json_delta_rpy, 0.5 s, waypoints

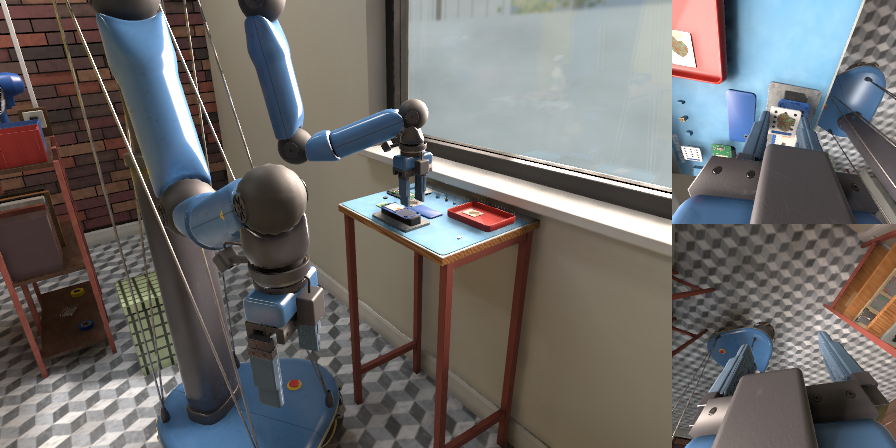R 452 -450 112, 0 0 -100, 0 -100 0, 94. L 434 283 70, 0 0 -100, -60 -80 0, 40. Base. Camera 694 -839 495, -37 84 -39, 93 38 -6

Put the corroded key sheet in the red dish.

{"right": {"position": {"x": 0.6, "y": 0.1, "z": -0.3}}, "left": {"position": {"x": 152.8, "y": 54.5, "z": -18.5}, "grip": 0.38}, "base": {"forward": -0.1, "left": 0.0, "turn_left": 0.0}}
